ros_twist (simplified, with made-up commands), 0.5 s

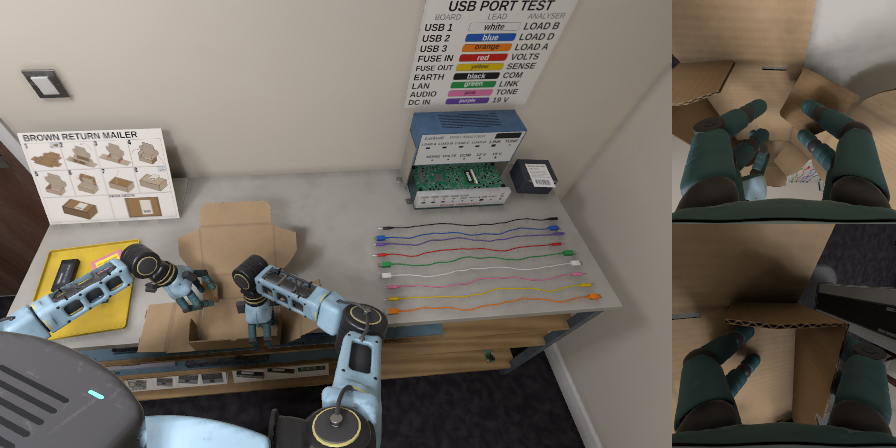R 397 -77 879, -32 -2 -95, -95 0 32, 60, tips 19 -38 131, 19 38 131, -19 39 131, -19 -35 131. L 499 82 921, 0 -42 -91, 100 2 0, 34, tips 19 25 131, 19 -25 131, -19 -25 132, -19 24 131. Base. Camera 36 -216 1849, 59 -7 -80, -8 -100 3

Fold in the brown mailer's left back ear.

right_twist: {linear: {x: -0.001, y: -0.001, z: 0.001}, angular: {x: 0.00, y: 0.00, z: 0.00}}
right_gripper: {position: 0.067}
right_thumb: {thumb_x: 0.000, thumb_y: 0.000, thumb_z: 0.000}
right_index: {index_x: 0.000, index_y: 0.000, index_z: -0.002}
right_middle: {middle_x: 0.000, middle_y: 0.000, middle_z: 0.000}
right_ring: {ring_x: 0.000, ring_y: -0.005, ring_z: -0.002}
left_twist: {linear: {x: -0.017, y: 0.033, z: 0.052}, angular: {x: 0.31, y: 0.31, z: 1.34}}
left_gripper: {position: 0.034}
left_thumb: {thumb_x: 0.000, thumb_y: 0.000, thumb_z: 0.000}
left_index: {index_x: 0.000, index_y: 0.000, index_z: 0.000}
left_middle: {middle_x: 0.000, middle_y: 0.000, middle_z: 0.000}
left_ring: {ring_x: 0.000, ring_y: 0.002, ring_z: -0.002}
cmd_vel: {linear: {x: 0.000, y: 0.000}, angular: {z: 0.000}}
